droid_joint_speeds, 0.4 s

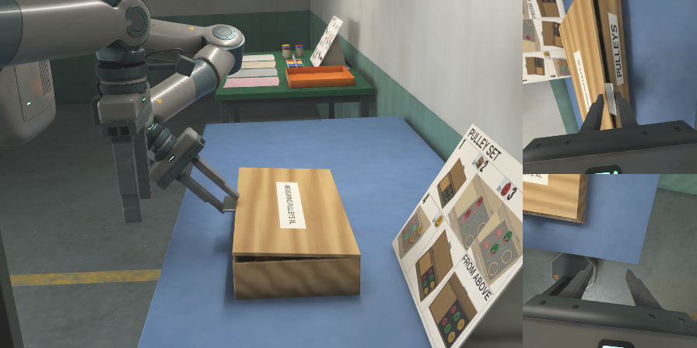R joints 127 79 -121 135 -82 89 -126, 396 -400 1058, 0 1 -100, 0 -100 -1, 77. L joints 81 5 -116 128 31 -104 39, 503 -28 904, 71 0 -71, -71 0 -71, 29. Torso joints 752. Base. Camera 579 -1211 1379, 0 94 -33, 100 -1 -4

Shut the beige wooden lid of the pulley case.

[0.00, 0.00, 0.00, 0.00, 0.00, 0.00, 0.00, 0.40, -0.03, -0.01, -0.05, -0.03, -0.06, 0.01, 0.00, 0.77, 0.000, 0.000, 0.000, 0.000]
